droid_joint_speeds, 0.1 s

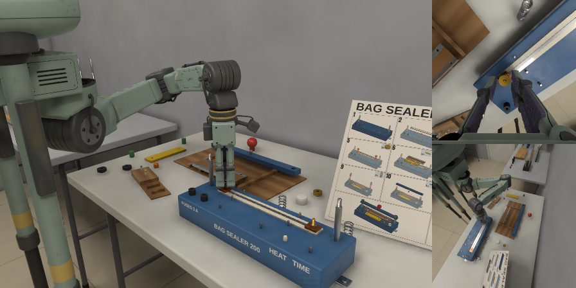R joints -24 95 74 131 -104 -99 113, 486 -233 101, 0 0 -100, -66 -75 0, 29. Torso joints 604. Base. Camera -53 -796 462, 64 70 -33, 73 -68 -4

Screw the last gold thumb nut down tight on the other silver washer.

[0.02, 0.57, 0.06, -0.60, -0.33, 0.23, -0.40, 0.62, 0.002, 0.000, 0.000, 0.00]
